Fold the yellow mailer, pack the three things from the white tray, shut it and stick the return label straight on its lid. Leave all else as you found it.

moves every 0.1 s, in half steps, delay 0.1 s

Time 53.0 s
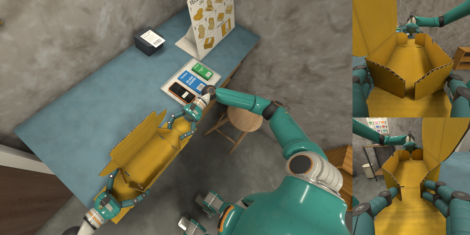C564 R517672315438526426423500564047t500466645i512532646m488529646e626655339 L475671266561526575577501436126t500570646i512423644m488425645e468655154

R483500478t500499500i500498500
R476500471t500499500
R474500468 Lt500471505m500540507
R474498468t500498500i500506500m500506500
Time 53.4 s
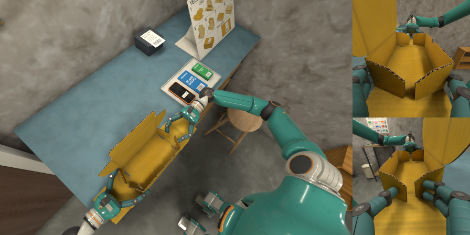C564 R513672310438526426423500564047t500465645i512530646m488530646e623656339 L475671266561527575577501437126t500571646i512422644m488425645e468655154

R476498469i500506501 Lm500542507
R501492494t500497500i500507501m500506500e501492504
R529486528t500494501i500509501m500506500e525480507 Li500521507m500527507
R551484545505498505500t500493501i500508501m500506501
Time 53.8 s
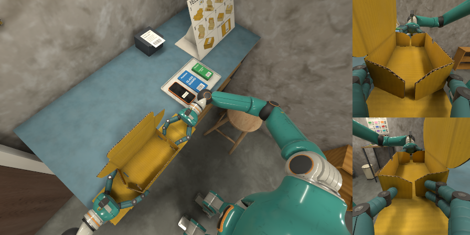C564 R514670311438526426423500564055t500463645i512535646m488536646e624655339 L475671266561526575577501437126t500570646i512423644m488425645e468655153

R563484540513496512500m500505500
R558484519518496518500 Lt500475505i500514505m500525506
R548488500521494523500 Lt500478505i500512505m500523506
R543490491525494525500i500501500m500501500 Lt500480505i500511504m500521506
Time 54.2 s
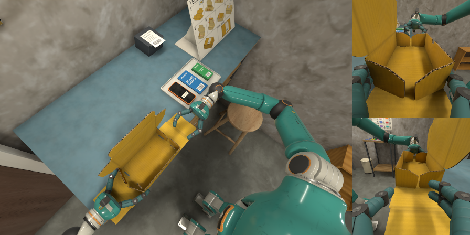C564 R526667315437528427422482560065t500459646i512540647m488540646e635652338 L475671266561526575578501437126t500571646i512424645m488424645e468655153

R542490489525494525500 Lt500481505i500510504m500520506
R542490487525494525500e546490486 Lt500474505i500515505m500525506
R542490487525494525500 Lt500470505i500517506m500527507
R542488487523494525500 Lm500528507
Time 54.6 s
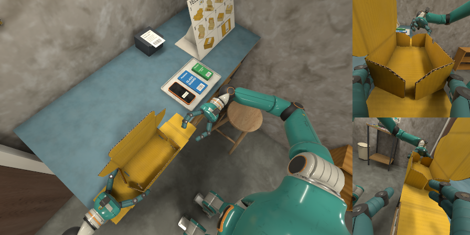C564 R536664313435529430426456551065t500458646i512541647m488541646e646650334 L475671266561526575578501437126t500571646i512424645m488425645e468655153

R542490487523494523500
R527494491516494516500 Li500516505
R510498497
hold
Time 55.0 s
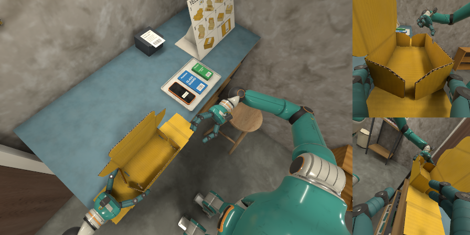C564 R542663311433530432431442542065t500458646i512541647m488541646e652650331 L475671266561526575578501437126t500571646i512424645m488424645e468655153

hold
R506518503511498511500t500502500i500498500m500497500 Lt500474505i500514505m500526507
R510538503522496521500t500511500i500489500m500489500 Lt500476504i500512504m500524506
R512546502525494525500t500512500i500488500m500488500 Lt500477504i500511504
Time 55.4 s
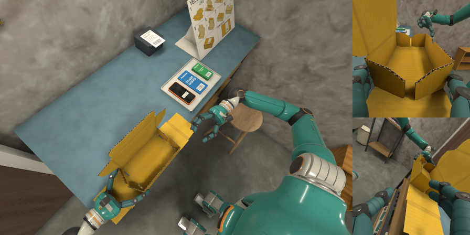C564 R543667311432530433435434536060t500461646i512538647m488538647e654654328 L475671266561526575578501437126t500571646i512424645m488424645e468655153

R512544502525494525500t500502500i500498500m500498500e512532471 Lt500478504m500523506
R514544504525494525500t500511498i500492499m500492499e512530471 Lt500472505i500515505m500527507
R514544504525494525500t500503500i500498500m500499500 Lt500471505i500516505m500528507
R512544504525494525500t500511498i500491499m500492499
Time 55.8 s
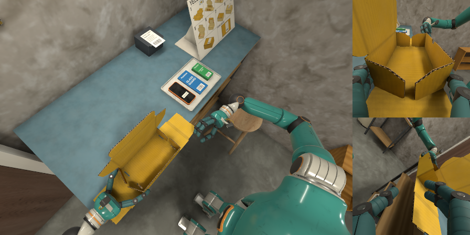C564 R546676312430529435448417519040t500472645i512529647m488530646e656662321 L475671266561526575578501437126t500571646i512424645m488425645e468655153

R512544504525494525500t500499500i500499500m500498500 Lt500473505i500514505m500526507
R514544502525494525500 Lt500476505i500511504m500524506
R514544502527494526500t500496501 Lt500478505i500509504m500523506
R512544504527494524500i500501500 Lt500480505m500522506
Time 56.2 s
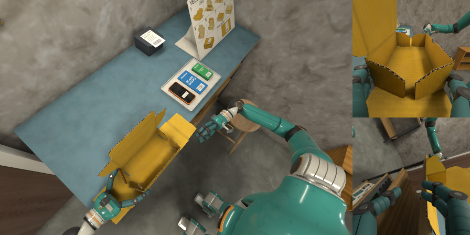C564 R549686312427527437465406500039t500472645i512528646m488527646e657669313 L475671266561526575578501437126t500571646i512424645m488424645e468655153

R507542507525494523500 Li500508503m500521506
R494542515523494523500 Lt500473505i500514505m500527507
R474536527520494521500 Lt500470505i500515505m500528507
R451518536513496512500e447514523 Li500516505m500529507
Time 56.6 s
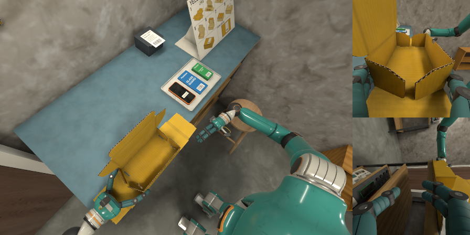C564 R547695316426525438483403482040t500471646i512528646m488527646e652676310 L475671266561526575578501437126t500571646i512423645m488425645e468655153

R441496539e445502539
R460472527e468492532
R487454510e495486520 Lt500472505i500514505m500528507
R500442502m500501501e510480515 Lt500474504i500511504m500526506
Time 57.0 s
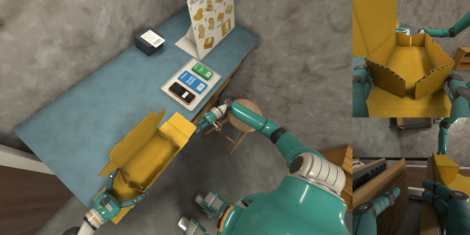C564 R539690321426525438484403480040t500471646i512528646m488527646e645675316 L475671266561526575578501437126t500571646i512424645m488425645e468655153

R502440500e510480517 Lt500476505i500510504m500524507
R498442498498494500500e497478524 Lt500478504i500509503m500524506
R491446493496486498500 Lt500472505i500514505m500528507
R485452490497476496500m500502500 Lt500470505i500516505m500530507
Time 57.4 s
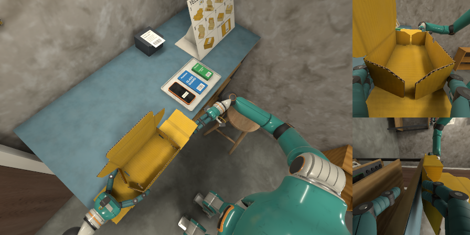C564 R538677321429525435484403480039t500471646i512528646m488527647e644670322 L475671266561526575578501437126t500571646i512423644m488424645e468655153

R483460488495468495500
R479464489495468493500
R475466491495472493500
R464468499497482496500m500503500
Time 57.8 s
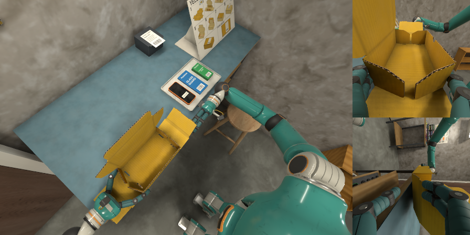C564 R534669318446525419484403480040t500471646i512528646m488527647e631666331 L475671266560526575578501437126t500571646i512423644m488424645e468655153

R450472510
R444476513500500500500 Lt500472505i500513505m500528507
R444478509 Lt500481504i500509504m500520506
R450476494502506502500 Lt500494502i500503502m500507503
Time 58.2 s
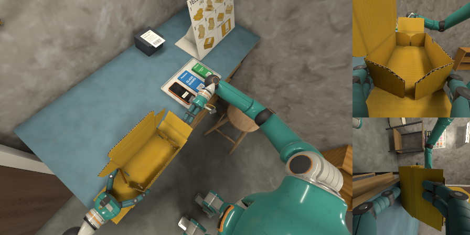C564 R523663320449525418484403480040t500471646i512528646m488528646e618664335 L475672266561526575578501437126t500571646i512423644m488424645e468655153

R457474476502510502500 Lt500501500i500499500m500499500
R462476465502514502500 Lt500502500i500499500m500498500
R467480459502514502500e506504499 Lt500503500i500498499m500497499
R481488473502510502500 Lt500503500i500497499m500497499
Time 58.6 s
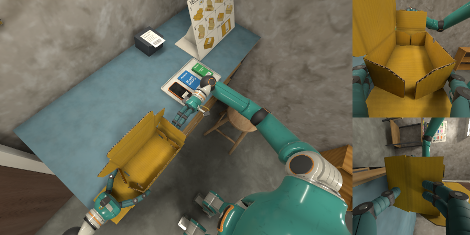C564 R514658314442525423484403480040t500471646i512528646m488529646e616664335 L475672266561527575578501437126t500575645i512420643m488420644e468656153

Lm500498499
R500500500
Lt500498501
Rm500500501 Lt500497501
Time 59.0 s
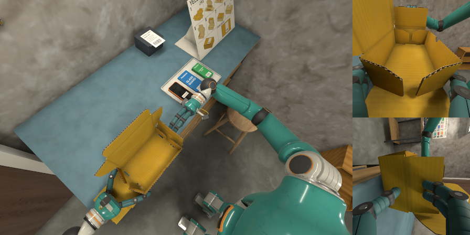C564 R514657313440525424484403480041t500471646i512528646m488529647e617664335 L475672266561527575577500437126t500578644i512416642m488418643e468656154

Lt500498501i500505502m500505503
L502500500t500496501i500507503m500506502
R500502498 L502498500t500492503i500510504m500508503
Lt500488504i500510504m500508503
L502500500t500486505i500510504m500509504
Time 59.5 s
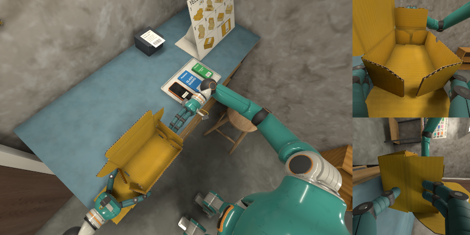C564 R514658312440525424484403480040t500471646i512528646m488528647e617665335 L475672266561527575578500437126t500576645i512421644m488422644e468655153

Lt500485505i500510504m500511504
Rm500500499 Lt500488504
Lt500491503i500508503
R495504495498500502500t500497500i500504500m500505499 L500500500t500493502i500505502m500507502
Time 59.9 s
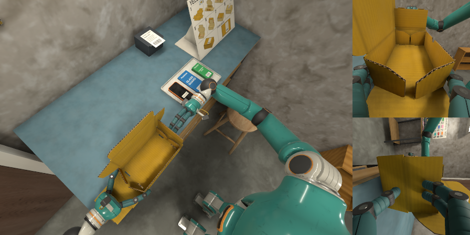C564 R514658312440525424484403480039t500471646i512528646m488527646e617665335 L476672266561527575578500437126t500572646i512423644m488423645e468656153

R489508489491500507500m500506500 Lt500495502i500504502m500505502
R486510484t500496500i500506501 Lt500497501i500501501m500503502
R486508484500500500500t500497500i500505501 Lt500499500m500502501
R490504487511500491500t500499500m500500501 Lt500499500i500501500m500502501
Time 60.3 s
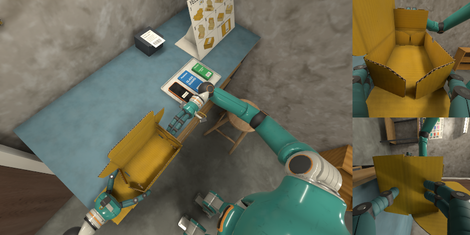C564 R511659310440521423487402484048t500467646i512532647m488533646e615668332 L475672266561527575578500437126t500574646i512422644m488422645e468655153

R491504489520500482500 L502500500500500500500t500501500i500501501m500502501
R493502489527500479500t500502500i500499500m500499500 Li500499500m500501500
R493502489527500479500t500506499i500495499m500496499
R493502491527500479500t500511498i500491499m500493499 Lt500499500m500499500
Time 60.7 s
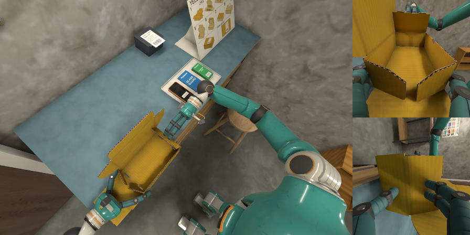C564 R510660308444542429474409467047t500469645i512533647m488532646e613659338 L476672266561527575578500437126t500576645i512420644m488422644e468655153

R495504493527500477500t500515496i500486497m500488498 Li500501500
R495506493527500477500t500515496i500485497m500487498
R495506493527500477500t500513496i500486497m500487497 Lm500502500
R497504496527500477500t500504500i500493500m500492499 Lm500503501
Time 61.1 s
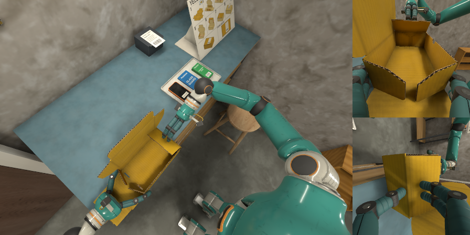C564 R509661307453564439460423450019t500485641i512520644m488522645e607650343 L476672266561527575578500437126t500576644i512420643m488421644e468655153

R497504496527500477500t500489505i500504503m500502502 Lt500496502i500502501
R497506496527500477500t500492504i500504502m500504502 Lt500493503i500504502m500504502
R497508496527500479500t500497502i500500501m500501501 Lt500491504i500506503m500506503
R497508496527498479500t500505499i500497500m500498500 Lm500507503
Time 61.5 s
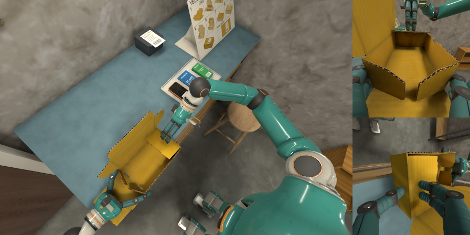C564 R509662306464581454449442437026t500479645i512522646m488522646e598641345 L476672266561527575578500437126t500575645i512421644m488422644e468655153

R499508496527498477500 Lt500492503i500505502
R499508496527500477500 Lt500495502i500503501m500505502
R499510496527500477500 Lt500496502i500502501m500504502
R497516496525500479500 Lt500497501i500501500
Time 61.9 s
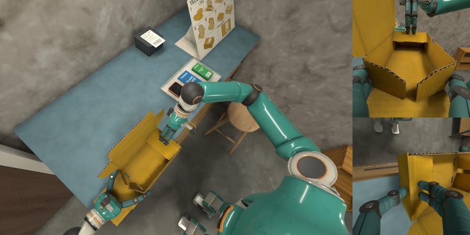C564 R508663306478594472442465427020t500483644i512520646m488520646e588634345 L476672266561527575578500437126t500575645i512422644m488423645e468655153

R495528493523500481500t500498501i500499500 Lm500503501
R495536493520500482500t500494501i500502500m500502500 Lt500498500i500501500m500503501
R497540494518500484500t500493502m500502501 Lm500502501
R497536494518500484500t500494501i500502501m500502501 Lt500498501m500503501
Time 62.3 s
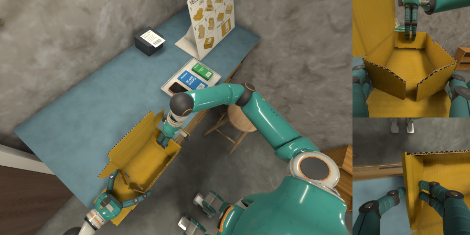C564 R507669305491599487438484423026t500479645i512522646m488523646e579633342 L476672266561527575578500437126t500575645i512421643m488422645e468656153

R497528496520500482500e456484482 Lt500496502i500501501m500504502
R498518498518500484500t500505500i500501500m500501500e467472490 Lt500497501
R504506502511500493500e488476498 Lt500495502
R507502507e503482504 Lt500497501
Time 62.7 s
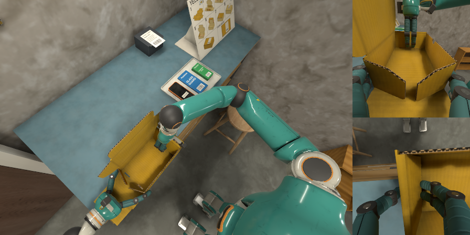C564 R507673305500600499437499422028t500480646i512525647m488525647e572629340 L476672266561527575578500437126t500575645i512421644m488422645e468655153

R507500507t500505500m500499500e507484507
R503500504t500505500i500499500m500499500e505488505 Lt500498501m500503501
R501500504t500505500i500499500 Lt500499500i500501500m500502500
Rt500501499m500498499 L498500500m500501500
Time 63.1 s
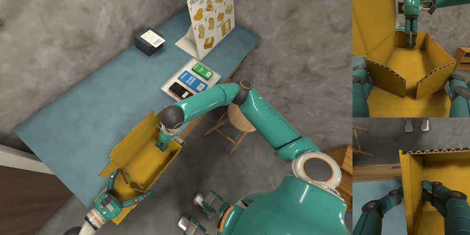C564 R508673306500600499437500422025t500485646i512526647m488527647e574626341 L476672266561527575578500437126t500575645i512421644m488423645e468655153

Rt500509496i500491498m500490498 Lt500499500
Rt500517491i500483495m500483495 Lt500497501m500502501
Rt500523488i500479493m500479493 Lt500498501
Li500501501
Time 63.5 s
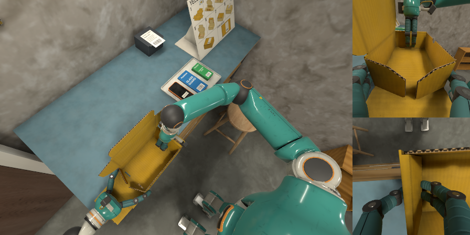C564 R508673306500600499437499422020t500486645i512523646m488523646e574626341 L476672266561527575578500437126t500575645i512422644m488423645e468655153

Rt500522489 Lt500499501
Ri500485495m500484495 Lm500502501
Rt500518491i500488496 Lt500499501m500501501
Rt500516492i500490497 Lt500495502m500503501
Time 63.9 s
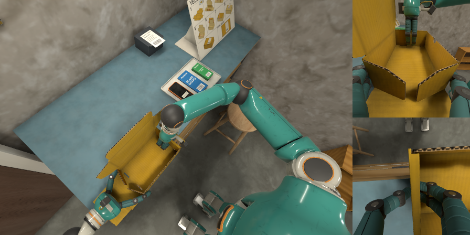C564 R509673306500600499437500422004t500494642i512515644m488515644e574626341 L475672266561527575578500437126t500577645i512421644m488422644e468655153

Ri500489497m500489497
Rt500514493i500491497m500490497 L500500502t500498501i500501501m500502501
Rt500512495i500492498m500492498 L496500499500502500500t500501500i500501500m500499500
Rt500511495i500493498 L494500497t500502499i500499499m500498499
Rt500510496m500493498 L493498493500502500500t500503498i500497498m500497498
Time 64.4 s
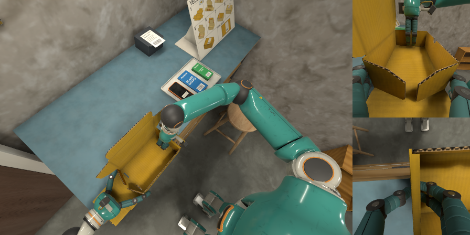C564 R508673306500600499437499422004t500494643i512516645m488515645e574626341 L475672266561527574577500436126t500578644i512420644m488422644e468655154

Rt500511495i500491497m500491497 L486494484t500504497i500495497m500496497
L476492471t500510493i500492494m500492494
Rt500510495 L475492459498500502500t500498502i500509505m500509504
L484488452496500503500t500497502i500512506
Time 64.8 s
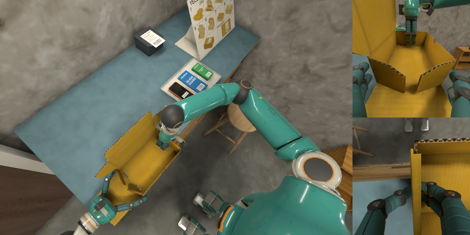C564 R508673306500600499437499422004t500494643i512516645m488516645e574626341 L471671261562527574577500436126t500584640i512415640m488417641e468653150

L500480456495500507500t500496503i500511507m500509506
Rt500510496m500492498 L516472466494498513500t500499500i500511503m500508503e500454454
L525466475494498517500i500512501m500513501e498446455
L531464482494498517500i500512500e499448464
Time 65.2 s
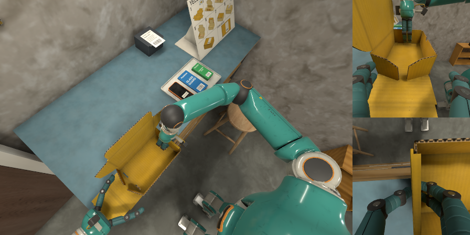C564 R508673306500600499437499422004t500494644i512516645m488516645e574626341 L472666252558535573577504437126t500580643i512429647m488429647e468644140

Rm500491497 L531462496496498514500i500511500m500510500e497458479
L527460511i500511500m500510500e492470499
L523464527i500511500m500511500
L521472539502500500500i500511500m500510500
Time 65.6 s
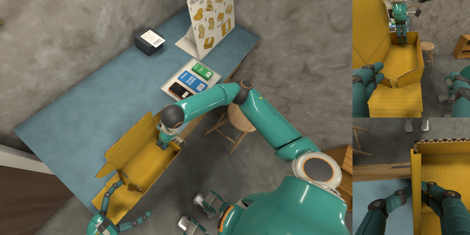C564 R508673306500600499437499422004t500494644i512516645m488516646e574626341 L478657253554541573578509438119t500580643i512444647m488443647e466637139

L520484547504500499500i500511500m500510500
L520492549504502497500i500510500m500511500
L520496549507500495500t500485505i500502500m500503500
L520498551507500495500t500489503i500502500m500501500
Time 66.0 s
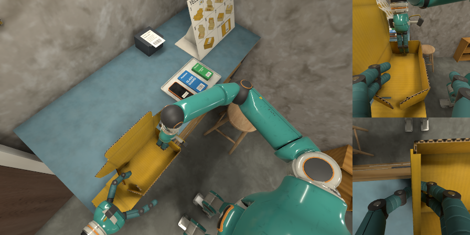C564 R508673306500600499437500422004t500494644i512516645m488516646e574626341 L482654263556538574577509437107t500580643i512456647m488456647e464641148

L520498551505500495500t500483502i500502500m500503500
L520498549504500497500t500485500
L520500549506500497500t500484500
L522498549506500499500t500485500
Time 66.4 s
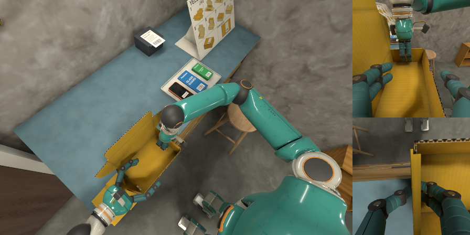C564 R508673306500600499437500422004t500494644i512516645m488516646e574626341 L487654274557533575577509437085t500560646i512458647m488458647e462646158

L524498549504500499500t500486500e494506546
L524498547504500501500t500498500i500501500m500502500e494502544
L526500546504502502500t500495500i500507499m500506499e496504544
L528500546t500499500i500501500m500500499
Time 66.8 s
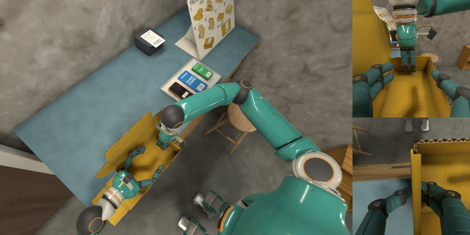C564 R508673306500600499437500422004t500494644i512516645m488516646e574626341 L492653285558530576577511437072t500548646i512459647m488460647e461648168

R500500500 L528498546502500502500t500496500
L528500546504500502500t500496499i500497500m500497500
L529502544
L531504542502500502500
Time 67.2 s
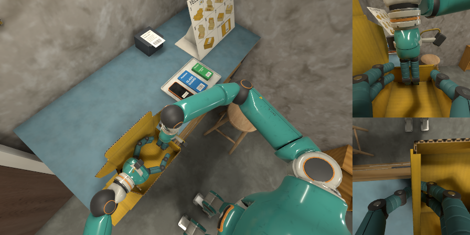C564 R508673306500600499437500422004t500494644i512516645m488516646e574626341 L499653295558529576576513437067t500543646i512460647m488460646e462649178

L533504542
L533506542
L526512532
L512520516
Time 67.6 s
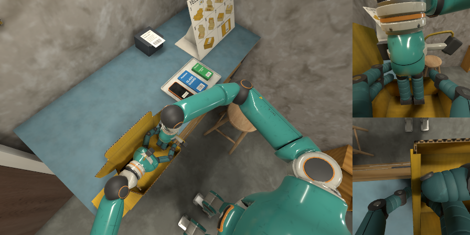C564 R508673306500600499437500422004t500494644i512516645m488516646e574626341 L506655304558530576576514436066t500542645i512459647m488459646e463649187

L502524502e502508502
R500502500 L500524498
L500522500
R500500500 L500524500
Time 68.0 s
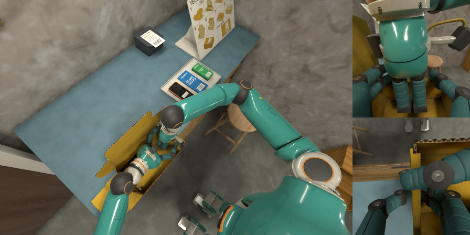C564 R508674306500600499437500422004t500494644i512516645m488516646e574627341 L507659305558529576576514437066t500542645i512459647m488459646e463651187

R500502500 L498528498t500500501
L498532498t500501501
R500502500 L498534500
hold
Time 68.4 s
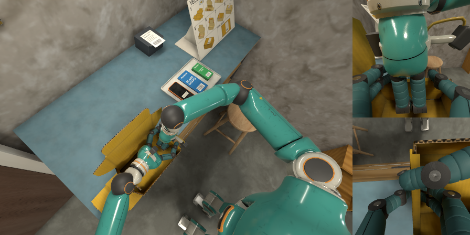C564 R508674306500600499437500422004t500494644i512516645m488516646e574627341 L507659305558528576576513437065t500541645i512459647m488458646e464653187

R500502500498500498500
Lt500503501
hold
hold
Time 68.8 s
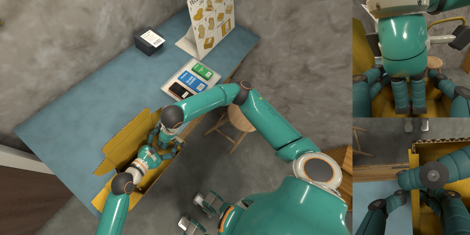C564 R508674306501600499437500422004t500494644i512516645m488516646e574627341 L507659305558528576577513437065t500541646i512459647m488458646e464653187

Rt500505498i500495499m500495499 L496536498t500504501
Rt500501500i500500501m500499500 Lt500504500m500502501
Rt500498500i500501500m500501500
Rt500497500i500503500m500503500
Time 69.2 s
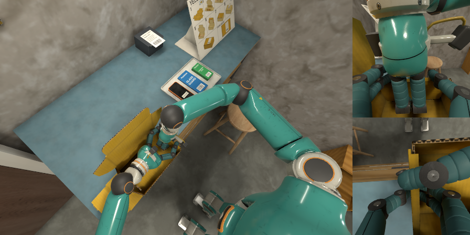C564 R509674306501600499437499422006t500494644i512517646m488517646e574627341 L507659305558527576577513437065t500541646i512459647m488458647e464653187

Rt500497499i500503499 Lt500504500
Rt500498500m500503500
Lm500502500
Rt500493501i500500501m500499500 Lt500504500
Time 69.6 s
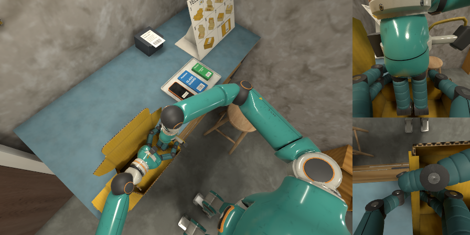C564 R509674306501600499437500422012t500491644i512520645m488520646e574627341 L507659305558527577577513437066t500541645i512459647m488459647e464653187

Rt500492501i500498501m500497500
Ri500497501 Lt500505501
R495500505
Rt500498500
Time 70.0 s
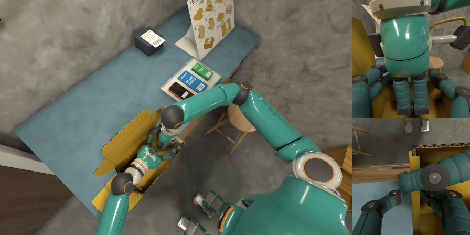C564 R509674306501600499437500422018t500483645i512518647m488518646e574627341 L507659305558527577577513437066t500542645i512459647m488459647e464653187

Rm500499500
R498500504 L498538498
hold
hold
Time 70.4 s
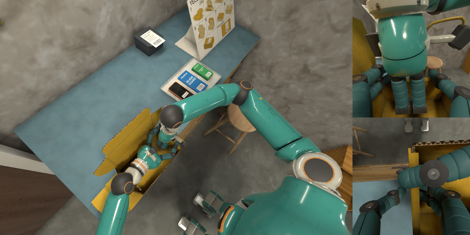C564 R508674306501600499437500422019t500482645i512518647m488518647e574627341 L507659305558527577577513437066t500542646i512459647m488459647e464653187

L497512496m500502499
L493488489t500506500i500499500m500500499
Ri500498499m500498500 L478476469498500504500
L461472441498500500500m500499500
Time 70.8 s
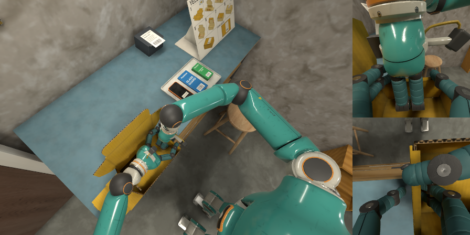C564 R508674307501600499437500422019t500482645i512518647m488518647e573627341 L504657302558530576576513437070t500546646i512459647m488460646e462650185

Ri500499500m500499500 L450482421498500498500t500498499m500499500
R500500498t500497500i500503500m500503500 L444494414499498496500t500496500m500499501e499490411
R496494501m500504500 L443500410496498498500
R492490503t500496500i500505500m500505500 L445500408494500499500
